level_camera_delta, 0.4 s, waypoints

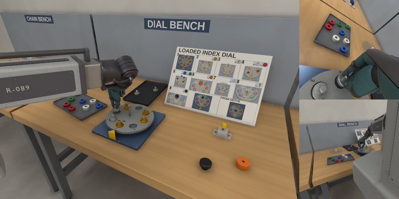R -158 414 680, 0 100 0, -53 0 85, 0, tips 14 43 121, 25 61 123, 6 53 121, -8 28 65, -17 31 57. Base. Camera 494, -1 50 87, 100 3 0

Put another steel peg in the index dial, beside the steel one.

R501502500499500500500t503510496i497490497m500499500r500500499l500500502 B500500500
